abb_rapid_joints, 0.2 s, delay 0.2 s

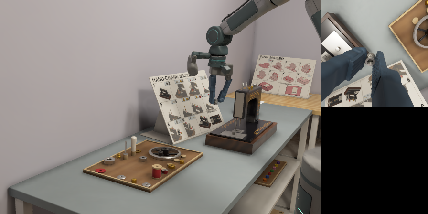R joints 40 25 100 0 55 39, 446 -346 208, 0 1 -100, 98 19 0, 14. Torso joints 167. Base. Camera 498 1157 521, 10 -97 -23, -99 -11 5
MoveAbsJ [40.0,25.5,99.9,0.5,54.6,38.6], vmax, fine, tool0;
g_MoveTo 14.4;
Set_torso [167.2];
Set_base [0.0,0.0,0.0];

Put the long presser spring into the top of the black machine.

MoveAbsJ [50.3,23.5,91.8,0.4,65.0,38.7], vmax, fine, tool0;
g_MoveTo 12.7;
